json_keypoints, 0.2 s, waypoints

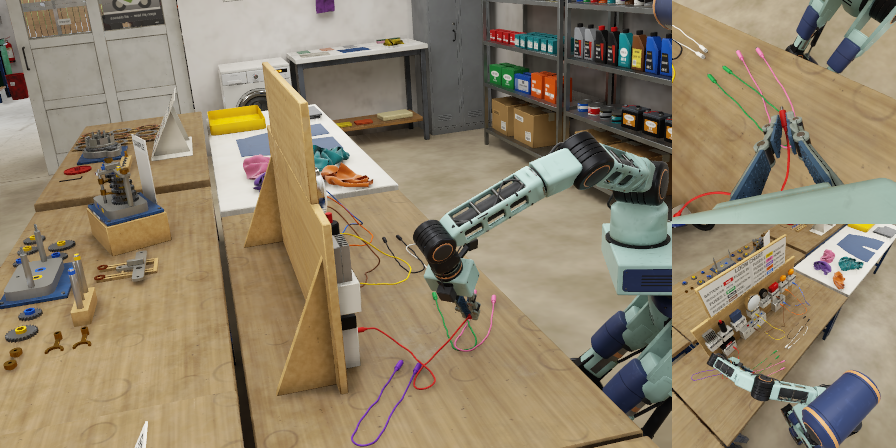R 433 299 92, -20 -53 -82, -94 35 0, 10. Base. Camera 365 1752 855, 22 -91 -34, -97 -20 -10
{"arm": {"points": [457.6, 362.9, 190.5, 447.6, 293.6, 91.9, 419.0, 304.3, 92.0]}, "base": [0.0, 0.0, 0.000]}

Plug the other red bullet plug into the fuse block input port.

{"arm": {"points": [457.3, 357.0, 200.0, 453.5, 288.0, 101.4, 433.9, 292.0, 101.4]}}
